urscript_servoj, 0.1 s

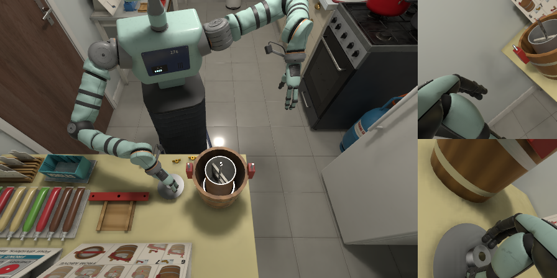R joints 50 43 -50 101 62 -70 45, 530 -104 791, 0 0 -100, 82 57 0, 41, tips 13 13 105, 18 66 105, 3 67 105. L joints 108 115 -84 123 118 -71 44, 438 371 1095, 1 0 -100, -98 17 -1, 81, tips 13 10 103, 18 -89 104, 3 -90 105. Torso joints 213. Base. Camera 856 -7 1608, -52 12 -84, 26 97 -2
servoj([0.8725, 0.7562, -0.8665, 1.7583, 1.0855, -1.2146, 0.7874]) # right
rq_move(125) # right
set_thumb([0.013, 0.013, 0.105]) # right
set_index([0.018, 0.066, 0.105]) # right
set_middle([0.003, 0.067, 0.105]) # right
servoj([1.8838, 2.0064, -1.4575, 2.1387, 2.0525, -1.2388, 0.7629]) # left
rq_move(0) # left
set_thumb([0.013, 0.010, 0.103]) # left
set_index([0.018, -0.089, 0.104]) # left
set_middle([0.003, -0.090, 0.105]) # left
set_torso([0.213])
set_base([0.000, 0.000, 0.0000])

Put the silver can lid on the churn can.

servoj([0.8643, 0.7487, -0.8696, 1.7484, 1.0690, -1.2014, 0.7800]) # right
rq_move(153) # right
set_thumb([0.013, 0.018, 0.105]) # right
set_index([0.018, 0.061, 0.105]) # right
set_middle([0.003, 0.062, 0.105]) # right
set_base([0.000, 0.000, 0.0002])
